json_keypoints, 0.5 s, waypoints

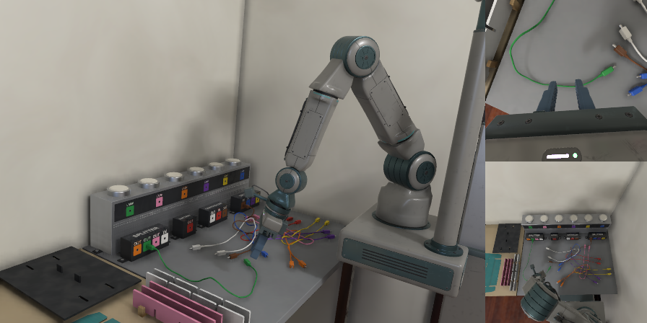R 358 332 92, 30 18 -94, 50 -86 -1, 30. Camera -155 1229 573, 53 -82 -22, -83 -55 8
{"arm": {"points": [322.1, 310.6, 204.7, 345.1, 354.0, 92.3, 370.4, 310.5, 92.0]}}

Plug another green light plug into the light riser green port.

{"arm": {"points": [330.1, 302.9, 192.1, 384.9, 322.8, 84.2, 379.6, 272.8, 83.9]}}
